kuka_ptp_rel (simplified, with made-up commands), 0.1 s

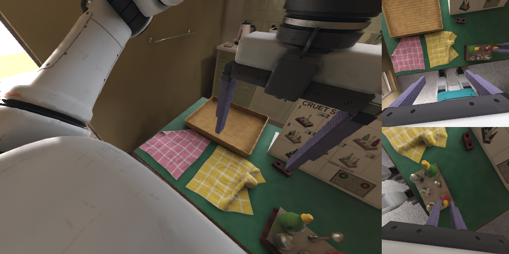R joints 101 77 -111 124 87 -71 -2, 379 -305 148, 10 12 -99, 76 -65 0, 26. L joints 117 22 -79 107 121 -101 90, 325 48 397, 0 0 -100, 0 -100 0, 128. Torso joints 383. Base. Head 38 46. Camera 134 50 594, 55 43 -72, 61 -79 0

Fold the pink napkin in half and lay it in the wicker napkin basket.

; hold
